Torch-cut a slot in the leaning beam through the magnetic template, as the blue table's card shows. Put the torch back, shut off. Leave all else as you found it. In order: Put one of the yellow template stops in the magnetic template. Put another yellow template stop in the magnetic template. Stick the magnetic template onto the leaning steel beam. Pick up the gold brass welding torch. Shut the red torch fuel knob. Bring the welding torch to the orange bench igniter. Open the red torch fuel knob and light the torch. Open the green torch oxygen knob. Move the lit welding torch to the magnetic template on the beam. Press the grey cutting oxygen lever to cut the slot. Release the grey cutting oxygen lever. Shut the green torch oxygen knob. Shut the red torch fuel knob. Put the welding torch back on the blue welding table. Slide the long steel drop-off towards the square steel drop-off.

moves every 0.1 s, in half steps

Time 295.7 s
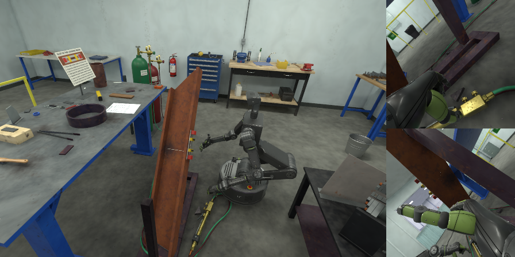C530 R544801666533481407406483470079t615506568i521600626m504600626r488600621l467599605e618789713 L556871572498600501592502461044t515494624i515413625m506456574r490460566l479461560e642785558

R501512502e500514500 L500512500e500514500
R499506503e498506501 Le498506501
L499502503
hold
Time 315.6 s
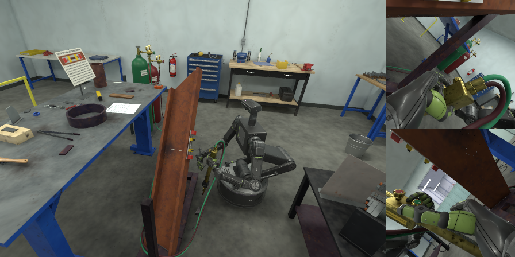C530 R540813614569481430428483433079t615506568i521600626m504600626r488600621l467599605e588801688 L554776602537501593593499463022t503476622i517423626m506455563r490457556l478458551e630790528

L502452514503496501500
L503452516
L502454514503496501500
L502460512
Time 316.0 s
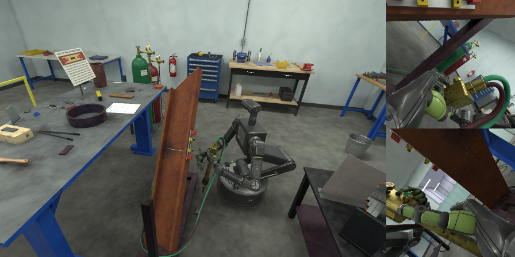C530 R540813614569481430428483433079t615506568i521600626m504600626r488600621l467599605e588801688 L554768605535501594594499465022t503476622i518423626m506455563r490457556l478458551e628788526

L501466510
L501472510
L502482506
L503490503503498501500
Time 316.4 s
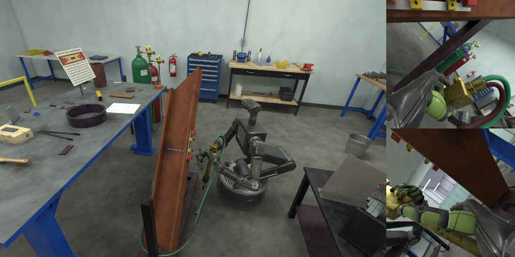C530 R540813614569481430428483433079t615506568i521600626m504600626r488600621l467599605e588801688 L553765606535501594594499465022t503476622i518423626m506455563r490457556l478458551e627787525

L503492501
hold
hold
hold
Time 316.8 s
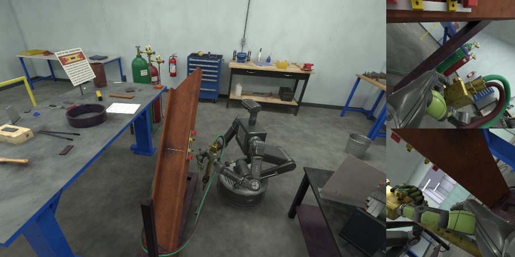C530 R540813614569481430428483433079t615506568i521600626m504600626r488600621l467599605e588801688 L553765606534500594594499466022t503476622i518423626m506455563r490457556l478458551e627787525

hold
hold
hold
hold
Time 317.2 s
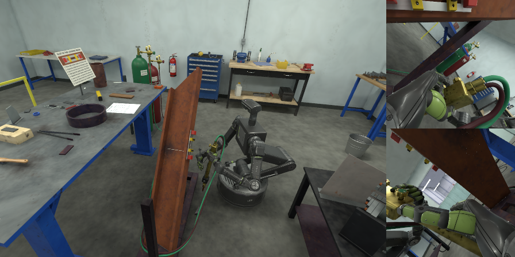C530 R540813614569481430428483433079t615506568i521600626m504600626r488600621l467599605e588801688 L553765606534500594594499466022t503476622i518423626m506455563r490457556l478458551e627787525

R505498490497502505500
R512500477497504511500
R516500470496506514500
R516500465496508514500
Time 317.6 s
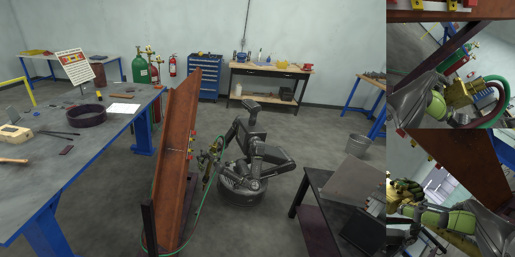C530 R542814610568484428427477435079t615506568i521600626m504600626r488600621l467599605e590802685 L553765606534500594594499466022t503476622i518423626m506455563r490457556l478458551e627787525

R521500466496508514500
R526502471497506511500
R530502476498502507500
R532502481
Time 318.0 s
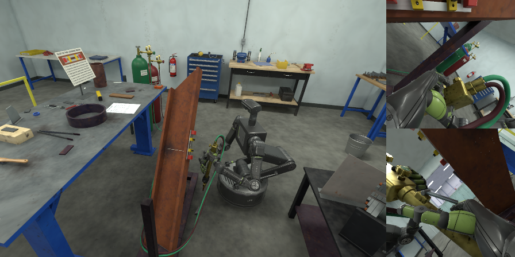C530 R548815602566488426427470439079t615506568i521600626m504600626r488600621l467599605e594804682 L553765606534500594594499466022t503476622i518423626m506455563r490457556l478458551e627787525

R529500486
R523500493
R513498496
hold
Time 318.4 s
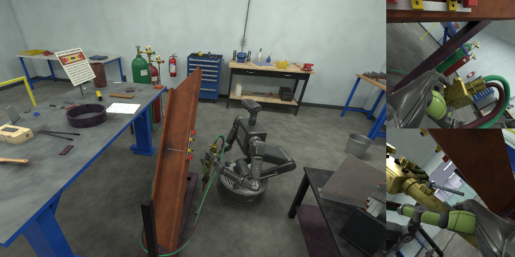C530 R552815601566488426427470439079t615506568i521600626m504600626r488600621l467599605e599805682 L553765606534500594594499466022t503476622i518423626m506455563r490457556l478458551e627787525

hold
hold
hold
hold
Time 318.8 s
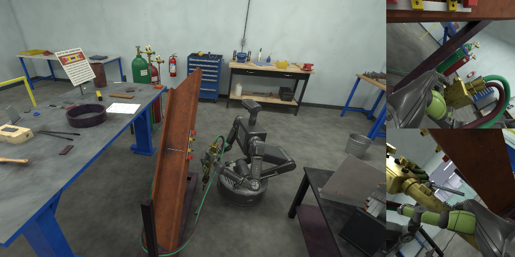C530 R552815601566488426427470439079t615506568i521600626m504600626r488600621l467599605e599805682 L553765606534500594594499466022t503476622i518423626m506455563r490457556l478458551e627787525

R498498501
hold
hold
hold
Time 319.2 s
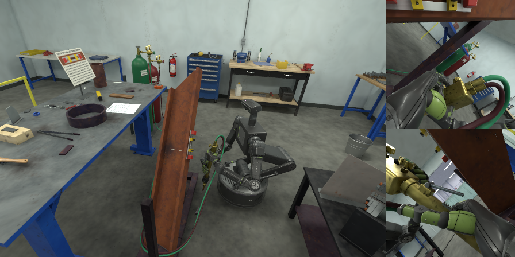C530 R551815601566488426427470439079t615506568i521600626m504600626r488600621l467599605e598805682 L553765606534500594594499466022t503476622i518423626m506455563r490457556l478458551e627787525

R506498498498502501500
R509500495e504502505
R511502494497502499500e500500506
R511502494497500497500e501500504
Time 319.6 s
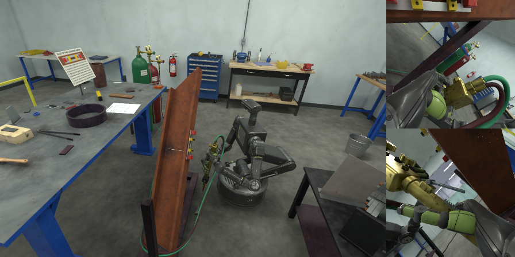C530 R553815600565487426426470440079t615506568i521600626m504600626r488600621l467599605e599805682 L553765606534500594594499466022t503476622i518423626m506455563r490457556l478458551e627787525

R511502494497500497500e504502499
R510502497497502499500
R508500498
R504498499498500501500
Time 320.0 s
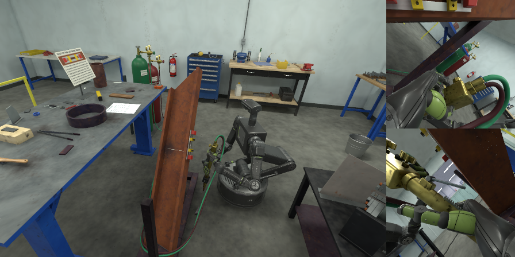C530 R554816598565485425425470441079t615506568i521600626m504600626r488600621l467599605e600806682 L553765606534500594594499466022t503476623i517423626m506455563r490457556l478458551e627787525

hold
R501496502
Ri500498500m500496500r500495500l500497501
Ri500491501m500485500r500485501l498492503
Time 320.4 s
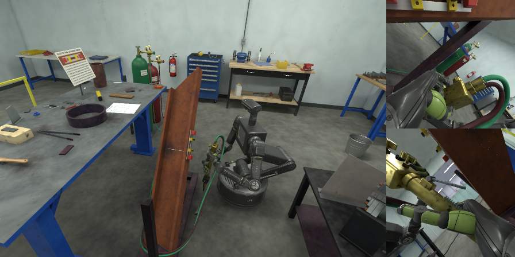C530 R554816599565485426425469441077t615506568i521599626m504598626r488597621l467597606e600806682 L553765606534500594594499466022t503476622i517423626m506455563r490457556l478458551e627787525

Ri501485502m499487501r498485501l496487504
Ri503485502m498486499r496485500l496487504
Ri503485501m500486498r498485499l497486503
Ri502485499m501486497r500486498l498486502
